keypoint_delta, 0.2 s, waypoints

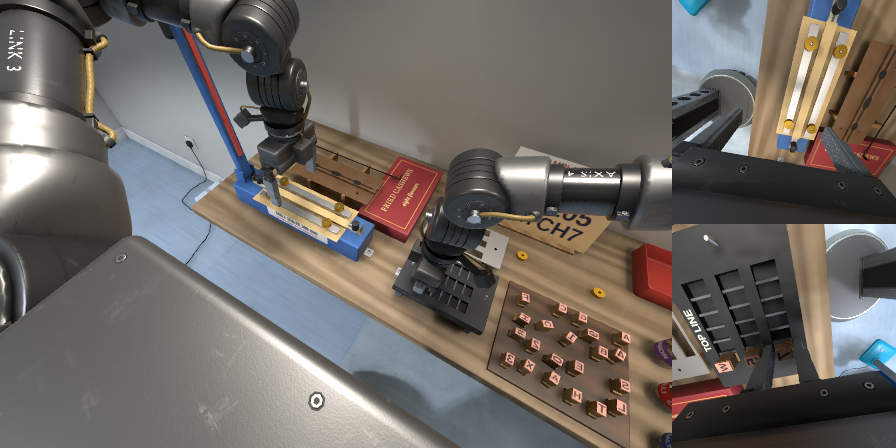R 186 549 260, 0 100 0, -52 0 -85, 27. L -88 412 422, 0 100 0, 53 0 85, 110. Base. Camera 621, 0 80 60, 100 0 0

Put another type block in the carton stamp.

R500500500503500503498500496 L500500500 B500500500
